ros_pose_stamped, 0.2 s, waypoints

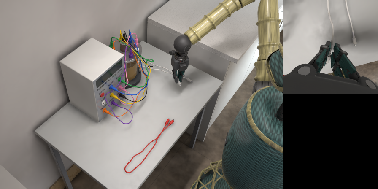R 503 -338 93, -1 2 -100, -84 -54 0, 12. Base. Camera 357 805 1283, 19 -62 -76, -95 -31 2
pose: {position: {x: 0.5035, y: -0.3376, z: 0.0929}, orientation: {x: -0.878, y: 0.478, z: 0.012, w: 0.007}}
gripper: {position: 0.0120}
base: {forward: 0.0000, left: 0.0000, turn_left: 0.000}

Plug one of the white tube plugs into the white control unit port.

pose: {position: {x: 0.5054, y: -0.2962, z: 0.1009}, orientation: {x: -0.787, y: 0.616, z: 0.014, w: 0.012}}
gripper: {position: 0.0000}
base: {forward: -0.0002, left: 0.0000, turn_left: -0.001}
